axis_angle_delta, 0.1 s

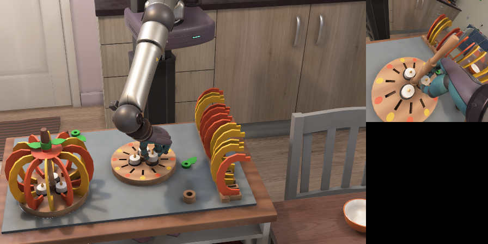R 558 -222 68, -17 -5 -98, -31 95 0, 25, tips 15 27 124, 24 67 126, 7 68 125, -10 40 59, -21 40 53. Base. Camera 1829 -634 1076, -77 31 -56, 37 93 1

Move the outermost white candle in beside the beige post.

position: 0.1 0.0 0.0; gripper: 1.0; thumb: 0.0 1.1 -0.3; index: -0.1 -0.4 -0.1; middle: 0.0 -0.7 -0.2; ring: 0.0 0.1 -0.2; little: 0.0 0.0 -0.1
